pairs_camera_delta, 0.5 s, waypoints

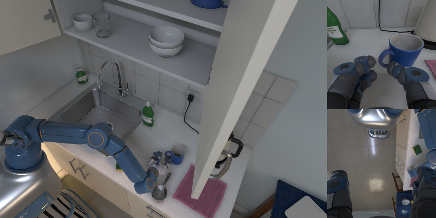R -450 131 549, -5 67 74, 60 -57 56, 115, tips 0 -72 116, 15 70 117, -15 70 117. L -5 271 1137, 38 -37 85, 90 35 -25, 18, tips 0 21 116, 15 -19 117, -15 -19 117. Camera 1112, 5 -67 -74

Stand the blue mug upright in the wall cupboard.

R: position x=-1 y=+0 z=+0 | L: position x=-2 y=+7 z=+6 rotation rx=-0.1 ry=-0.7 rz=-1.4 thumb thumb_x=+0 thumb_y=+0 thumb_z=+0 index index_x=+0 index_y=+0 index_z=+0 middle middle_x=+0 middle_y=+0 middle_z=+0
